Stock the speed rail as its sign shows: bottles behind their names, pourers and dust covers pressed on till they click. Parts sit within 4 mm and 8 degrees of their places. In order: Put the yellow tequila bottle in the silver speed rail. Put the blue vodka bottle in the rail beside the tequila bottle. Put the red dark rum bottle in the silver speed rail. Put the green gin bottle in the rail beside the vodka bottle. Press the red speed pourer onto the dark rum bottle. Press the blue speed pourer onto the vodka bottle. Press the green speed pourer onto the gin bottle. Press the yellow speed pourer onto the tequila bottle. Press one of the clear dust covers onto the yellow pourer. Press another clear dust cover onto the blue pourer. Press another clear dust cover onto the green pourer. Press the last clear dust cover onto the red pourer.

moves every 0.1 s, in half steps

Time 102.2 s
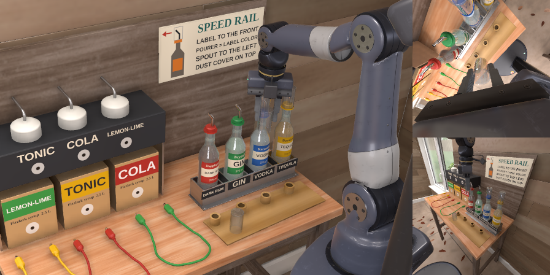C532 R550705608500600500600500497035e594616541

R442432577
R441444578
R446454572
R459476554
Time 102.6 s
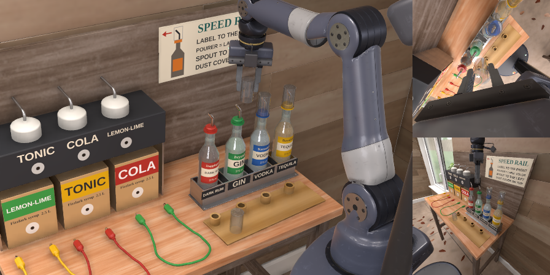C532 R539694622500600500600500497035e586620553

R472498536
R487516518
R498524506
R500518500
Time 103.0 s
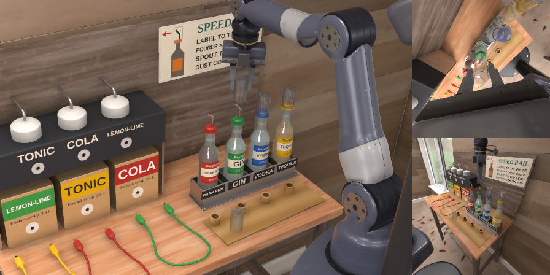C532 R535697627500600500600500497035e582623558

R500508500
hold
hold
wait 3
R503516497
